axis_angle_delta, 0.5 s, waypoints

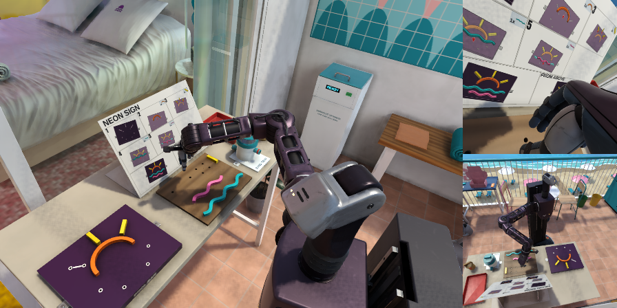R 512 -390 106, 3 6 -100, 56 -83 -4, 20, tips 12 11 105, 18 41 103, 3 45 105, -7 27 56, -16 28 52. Base. Camera 139 314 812, 21 -74 -64, -94 -33 8

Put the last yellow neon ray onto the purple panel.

position: -4.6 -13.3 -1.7; rotation: 0.18 -0.20 -0.96 33.6; gripper: 1.9; thumb: 0.0 0.1 0.0; index: 0.0 0.0 0.0; middle: 0.0 0.0 0.0; ring: -0.1 0.0 0.1; little: 0.1 0.0 0.0
base: 0.0 0.0 0.0
